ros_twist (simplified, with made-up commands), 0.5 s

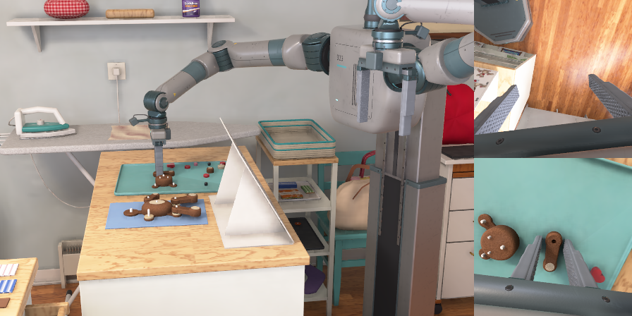R 532 -563 20, 0 0 -100, -31 -95 0, 40. L 407 455 398, 0 0 -100, 0 100 0, 128. Base. Camera 1360 1517 736, -46 -84 -29, -87 48 -1

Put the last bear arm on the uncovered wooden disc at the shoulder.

right_twist: {linear: {x: -0.002, y: 0.001, z: 0.000}, angular: {x: 0.00, y: 0.00, z: 0.00}}
right_gripper: {position: 0.036}
left_twist: {linear: {x: 0.000, y: 0.000, z: 0.000}, angular: {x: 0.00, y: 0.00, z: 0.00}}
left_gripper: {position: 0.128}
cmd_vel: {linear: {x: 0.000, y: 0.000}, angular: {z: 0.000}}
